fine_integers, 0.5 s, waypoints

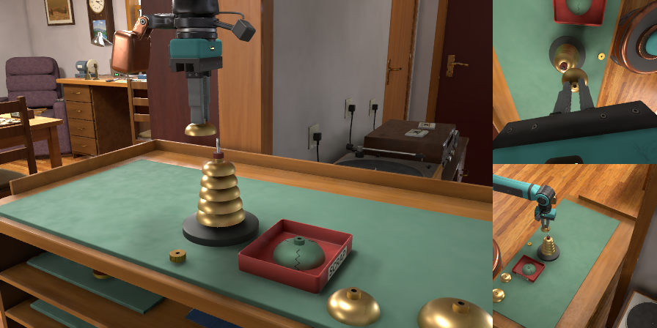R 707 50 225, -1 0 -100, -97 -23 1, 15. Camera 137 -337 341, 85 45 -28, 47 -89 -1
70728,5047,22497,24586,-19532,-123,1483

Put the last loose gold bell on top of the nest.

73448,3453,21966,24582,-19524,-47,0
